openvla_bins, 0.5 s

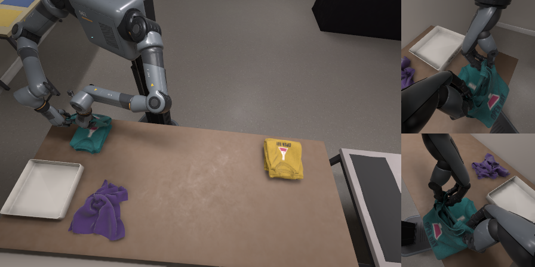R -719 -87 1035, 1 -8 100, 32 94 7, 2, tips 18 42 122, 25 59 125, 6 61 125, -13 54 120. L -606 -82 1035, -1 -10 100, 57 -82 -7, 2, tips 16 -43 121, 25 -60 124, 6 -62 125, -13 -56 121. Base. Camera 1085, 7 -49 -87

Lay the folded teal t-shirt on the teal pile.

124 162 133 138 130 128 0 128 129 128 128 128 128 128 127 128 128 128 128 123 162 134 137 130 130 0 128 128 128 128 129 128 128 128 128 128 128 128 128 128 128
